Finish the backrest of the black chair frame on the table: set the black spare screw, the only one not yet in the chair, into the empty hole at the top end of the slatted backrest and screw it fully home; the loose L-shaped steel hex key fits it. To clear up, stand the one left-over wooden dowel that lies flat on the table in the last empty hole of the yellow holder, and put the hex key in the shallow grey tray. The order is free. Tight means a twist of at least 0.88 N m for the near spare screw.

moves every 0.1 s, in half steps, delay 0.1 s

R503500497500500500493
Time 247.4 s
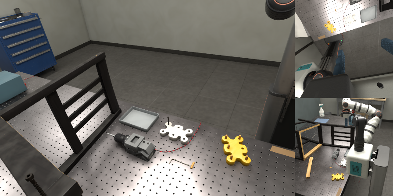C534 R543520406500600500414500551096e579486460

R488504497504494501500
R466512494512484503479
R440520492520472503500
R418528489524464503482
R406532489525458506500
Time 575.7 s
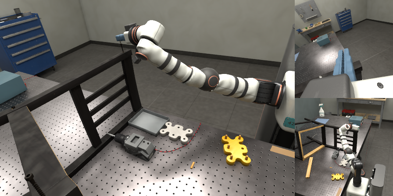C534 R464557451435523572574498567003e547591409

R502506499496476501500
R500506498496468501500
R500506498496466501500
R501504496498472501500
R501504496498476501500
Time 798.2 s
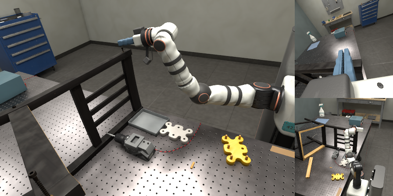C534 R464563451418521553554503584003e543608410

R502506500506556493500
R502506499503536495500
hold
R500506498498490500500
R501506496496472501500
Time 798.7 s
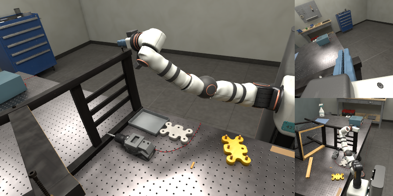C534 R464563451431521570571499570003e545601408

R501504496495466503500
R501504496497468503500
R501504496498474501500
R501504496498478500500
R501504496498486500500
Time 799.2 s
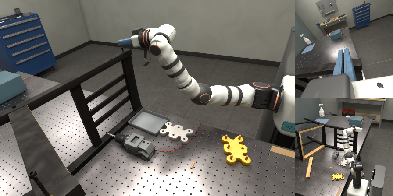C534 R464563451414520546548503588003e542609412

hold
hold
R501496496499498498500
R501490496498490500500
R499490496493456504500
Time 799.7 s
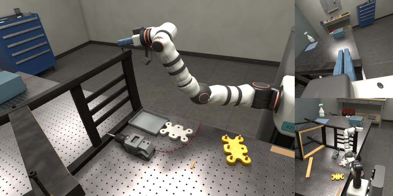C534 R464562451412521542543504590003e542608412

R499494494490422508500
R503494497489408512500
R507494497489406514500
R509494496490422516500
R512494494490450518500
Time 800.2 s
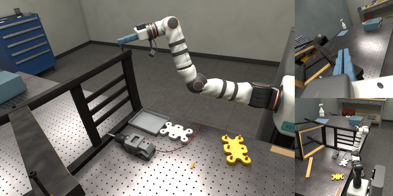C534 R463562450405513472474513596003e543606428

R507496496490466516500
R504498499491468514500
R506498501489470514500
R506500501489472512500
R504502499492480508500
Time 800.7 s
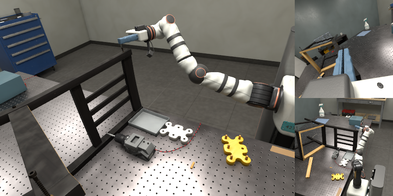C534 R464561450419496441442516580003e546600437

R505502495499494506500
R505504495502504500500
hold
hold
hold
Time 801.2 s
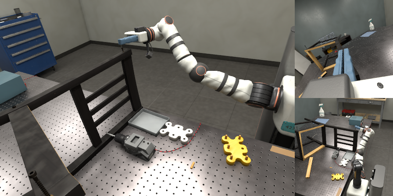C534 R465562450422493438438515577003e547600439

hold
hold
R501502496500502500500
R503504497500504500500
R505504497500504500500
R504504499502504499500
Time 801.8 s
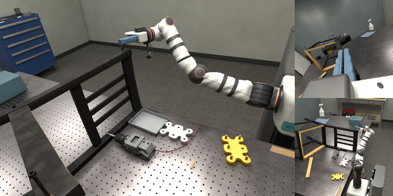C534 R465562450421493439439516578003e546603440

R504504499505504497500
R504504499503504495500
R503504497504504493500
R501506496506504493500
R503502497505502495500
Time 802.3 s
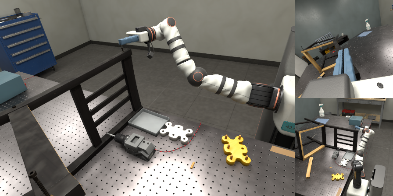C534 R465562450418497442443515581003e545604438

R503500497
hold
hold
R501502496503502497500
R501504496506504493500
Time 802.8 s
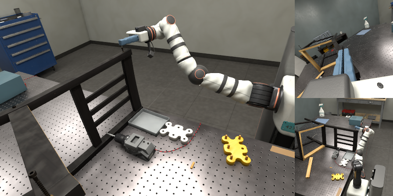C534 R465563450418500443444515581003e546602438

R499506496506504491500
R499506496507506489500
R499506496507516489500
R499506498507528489500
R498506500509540490500
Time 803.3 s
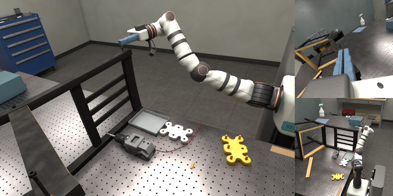C534 R465563450413509452454515588003e545601433

R498506500508548492500
R498506500508554494500
R498506500508564492500
R498506501509578490500
R497508503509586490500
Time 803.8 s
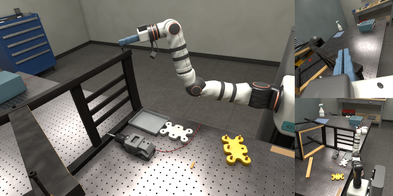C534 R464563450402518502504510599003e541612423

R499508504509586490500
R501508502509576490500
R501508502508564492500
R502508500506556491500
R502506499503536495500
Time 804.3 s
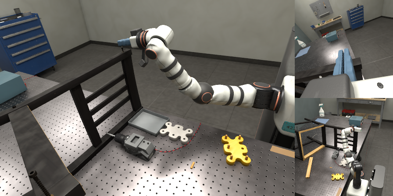C534 R464563451427520566567500574003e545602408

hold
R500506498498490500500
R501506496496474501500
R501506496496466501500
R501504496496468501500
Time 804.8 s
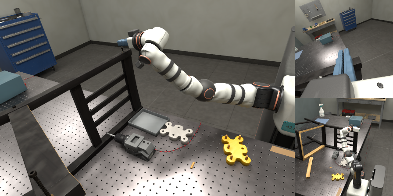C534 R464563451427521565566500575003e544604408

R501504496496474501500
R501504496498478501500
R501504496500486500500
hold
R501504496
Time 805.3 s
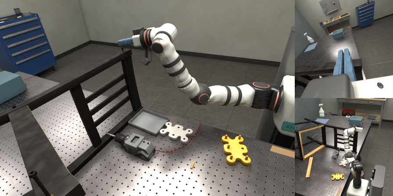C534 R464563451413520545546503589003e542609412

hold
R501502496
R501496496498498500500
R501490496498492500500
R499490498493460503500
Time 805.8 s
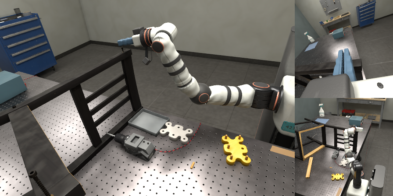C534 R464563451412521544545503589003e542609412

R499494496488424507500
R502494499489408512500
R507494497491410514500
R512494494490422516500
R512494494490444518500
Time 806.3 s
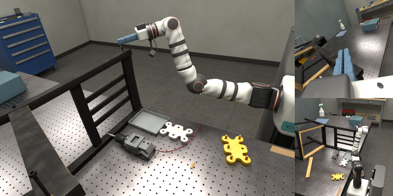C534 R464561450406512469470513595003e543605431

R507496497488460518500
R504498499488466516500
R506500501488468516500
R506500501488470516500
R504502501491482510500
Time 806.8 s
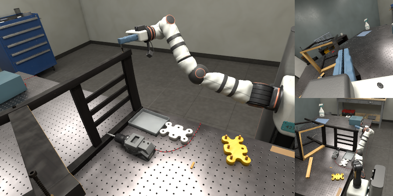C534 R464561450420495441441516579003e546601438

R507504497499498504500
R505504495
hold
hold
hold
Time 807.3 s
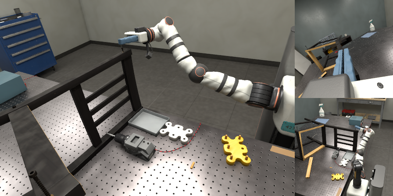C534 R465562450422492438437515576003e547601440

R502504499500502500500
R503504497500504500500
R505504497500506498500
R505504497502506499500
R505502497503504497500
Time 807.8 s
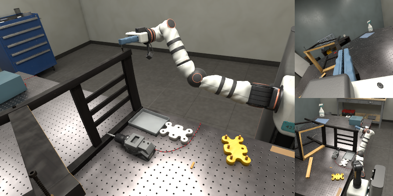C534 R465562450420492441440515579003e545607441

R505504497503504495500
R503506497506504493500
R503506497506502493500
R503500497503502495500
hold
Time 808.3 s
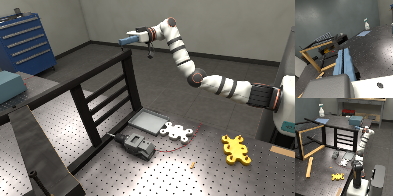C534 R465562450418497443443515581003e545606440

hold
hold
R500504498503500497500
R501506496506502491500
R499506494509504488500
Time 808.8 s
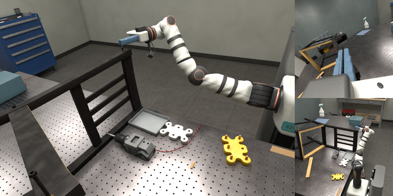C534 R465563450417501444445515582003e546601437

R499506494509506488500
R499506496509516488500
R499506498507528487500
R498508500507540489500
R498506500508548494500
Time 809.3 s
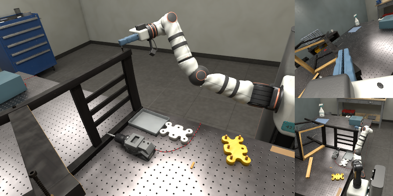C534 R464563450408513463465514593003e544604432

R499506498508554494500
R498506500508566492500
R498508501509578490500
R498508501509584488500
R499508504509586488500
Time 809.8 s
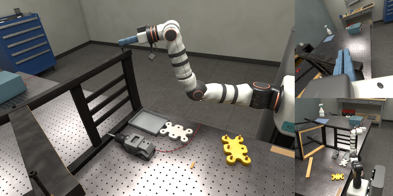C534 R464563451403519518520508598003e541613424

R500508502509576490500
R501508502508564492500
R502508500506556491500
R502506499503536495500
hold
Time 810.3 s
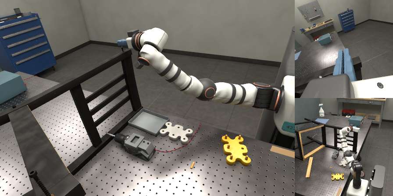C534 R464563451433520572573498568003e545602408

R500506498496490499500
R501506496496472501500
R501506496495466503500
R501504496496468501500
R501504496498474500500
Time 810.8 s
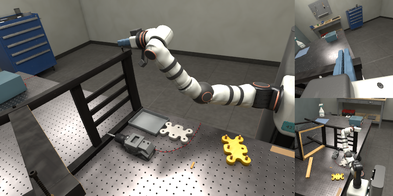C534 R464563451420521556558502581003e543606409

R501504496498478501500
R501504496498486500500
hold
hold
R501496496498498500500
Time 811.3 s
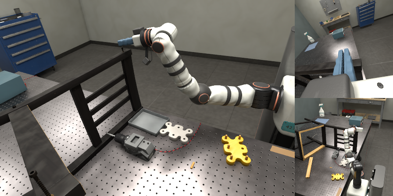C534 R464563451413520545546503589003e542609412

R501490496498490500500
R499490498493456504500
R499494496490422508500
R503494497491408512500
R507494496489410514500
